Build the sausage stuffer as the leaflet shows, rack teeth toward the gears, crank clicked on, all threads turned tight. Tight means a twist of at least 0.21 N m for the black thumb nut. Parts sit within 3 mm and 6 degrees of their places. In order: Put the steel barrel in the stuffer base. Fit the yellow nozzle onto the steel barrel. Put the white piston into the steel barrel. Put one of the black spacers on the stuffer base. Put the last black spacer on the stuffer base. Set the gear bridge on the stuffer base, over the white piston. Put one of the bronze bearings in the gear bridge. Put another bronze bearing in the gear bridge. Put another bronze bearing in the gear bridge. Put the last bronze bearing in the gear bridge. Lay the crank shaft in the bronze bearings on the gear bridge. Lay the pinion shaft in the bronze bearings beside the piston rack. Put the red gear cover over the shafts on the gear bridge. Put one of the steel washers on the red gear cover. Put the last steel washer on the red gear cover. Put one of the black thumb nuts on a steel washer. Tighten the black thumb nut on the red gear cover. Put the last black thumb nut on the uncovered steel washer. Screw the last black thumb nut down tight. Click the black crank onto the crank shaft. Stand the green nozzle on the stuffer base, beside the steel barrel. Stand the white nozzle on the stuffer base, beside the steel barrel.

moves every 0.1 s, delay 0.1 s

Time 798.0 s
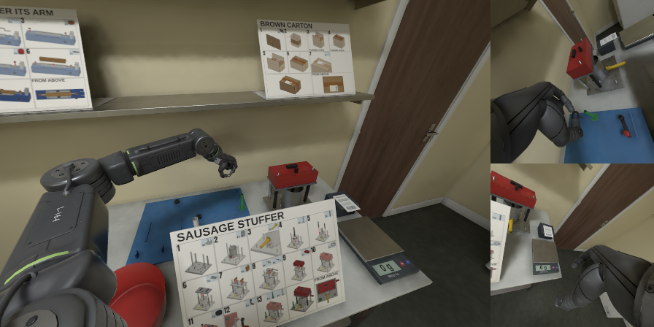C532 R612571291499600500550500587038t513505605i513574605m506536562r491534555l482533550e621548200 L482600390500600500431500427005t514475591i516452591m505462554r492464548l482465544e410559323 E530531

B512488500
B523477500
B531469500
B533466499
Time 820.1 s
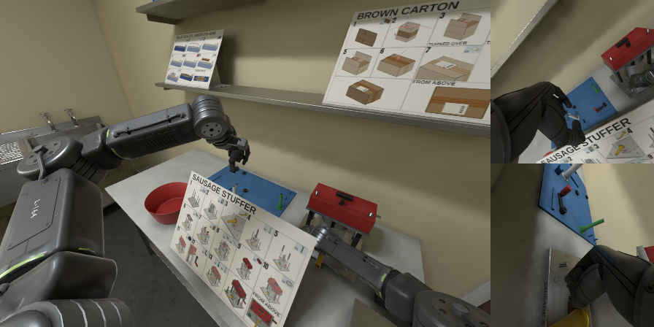C532 R563666359528596506479500598000t518537568i515539604m505537562r491534555l481533550e577591270 L495571358500600500450500414015t514480590i514441591m506463563r492466556l482467550e411546321 E530531

R503496499500518515500
R503496499500518515500
R503496499500517515500
R503496499500515514500
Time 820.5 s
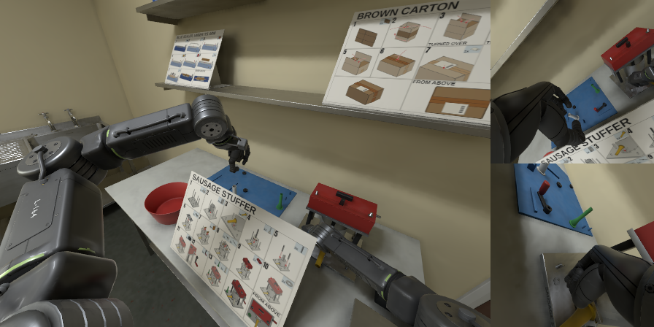C532 R563665360512599501499499600000t518537568i515539604m505537562r491534555l481533550e578592269 L495571358500600500450500414015t514480590i514441591m506463563r492466556l482467550e411546321 E530531

R502497499500512512500
R502498499500508507500
hold
R500499498500502501500
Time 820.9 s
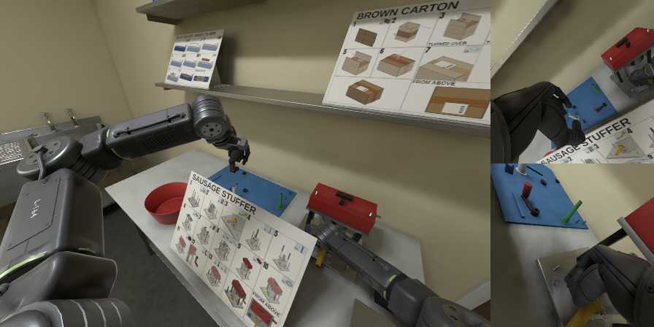C532 R564664360500600500512500599000t518537568i515539604m505537562r491534555l481533550e578593268 L495571358500600500450500414015t514480590i514441591m506463563r492466556l482467550e411546321 E530531

hold
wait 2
Rt500501502i500503501
Rt499499514i498515503
Rt497484532i498533503
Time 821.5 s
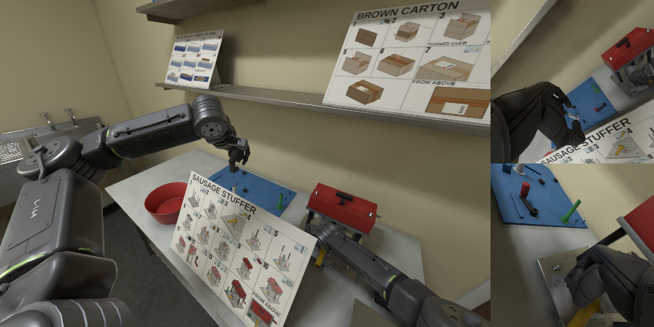C532 R563664360500600500513500599000t518537568i515540605m505537562r491534555l481533550e578593268 L495571358500600500450500414015t514480590i514441591m506463563r492466556l482467550e411546321 E530531

Rt496464534i498542500l501500500
Rt496456521i500537497
hold
Rt499483498
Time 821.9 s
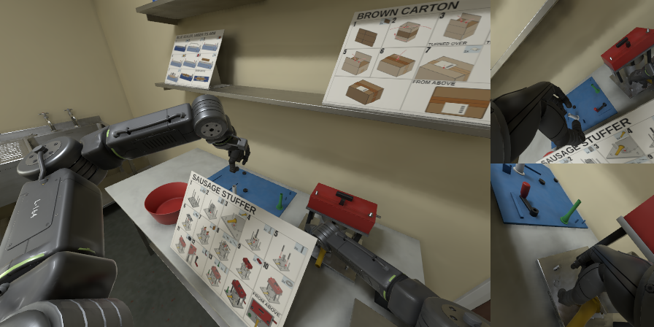C532 R563664360500600500513500599040t514506605i513579607m505537562r491534555l482533550e578593268 L495571358500600500450500414015t514480590i514441591m506463563r492466556l482467550e411546321 E530531

Ri500503499
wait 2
Ri500498501
Rt500506501i500490498
Rt500510500i499485493
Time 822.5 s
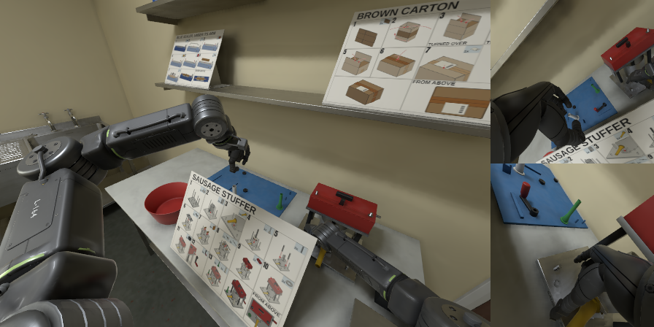C532 R563664360500600500513500599061t513489603i513589604m505537562r491534555l482533550e578593268 L495571358500600500450500414015t514480590i514441591m506463563r492466556l482467550e411546321 E530531

Rt500512495i500489491
Rt500513488i500491489
Rt500511487i501490493
Rt501511491i501489496
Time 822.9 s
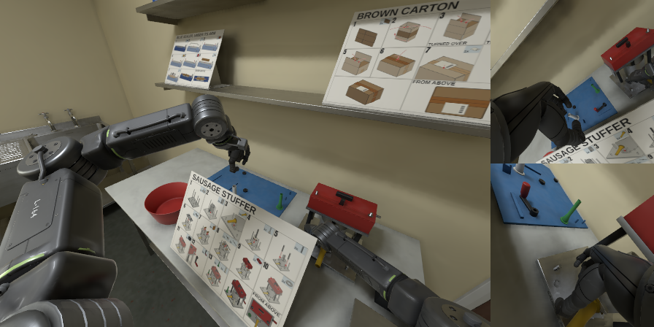C532 R563664360500600500513500599038t513504599i513572595m505537562r491534555l482533550e578593268 L495571358500600500450500414015t514480590i514441591m506463563r492466556l482467550e411546321 E530531

Rt501510496i501491499
hold
hold
Rt500501500i500499500
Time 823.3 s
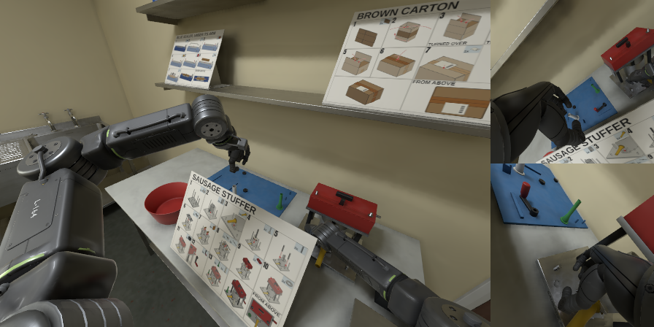C532 R563664360500600500513500599020t514516590i514560591m505537562r491534555l482533550e578593268 L495571358500600500450500414015t514480590i514441591m506463563r492466556l482467550e411546321 E530531

hold
Rt500502500
Rt500504499i501494498r500500499l500500499
Rt500502500i500499500r501500500
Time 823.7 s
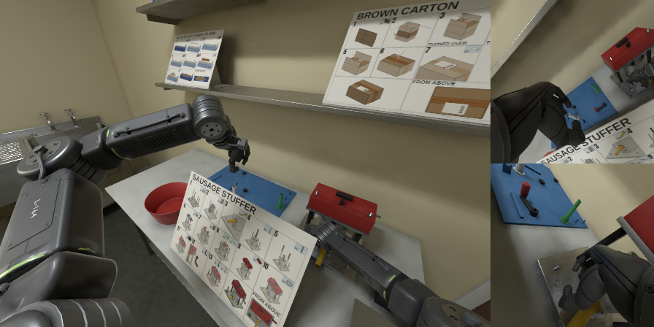C532 R563664360500600500513500599017t514518590i514559591m505537562r491534555l482533550e578593268 L495571358500600500450500414015t514480590i514441591m506463563r492466556l482467550e411546321 E530531

Rt500504499i500496499
Rt500500501i499503501r500500501l501500500
hold
hold
Rt500499500i500501500
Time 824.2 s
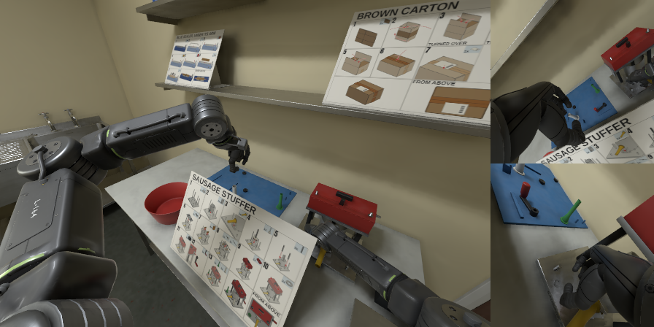C532 R563664360500600500513500599015t514521591i514559592m505537562r492534556l482533550e578593268 L495571358500600500450500414015t514480590i514441591m506463563r492466556l482467550e411546321 E530531

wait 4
R500510499
R500521499500500501500
R500528499
R500526498
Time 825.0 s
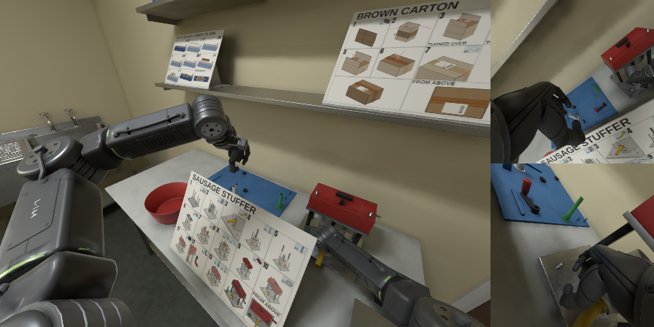C532 R563668360499600500513500599015t514520590i514559591m505537562r492534556l482533550e576594269 L495571358500600500450500414015t514480590i514441591m506463563r492466556l482467550e411546321 E530531

R500518498
hold
hold
hold
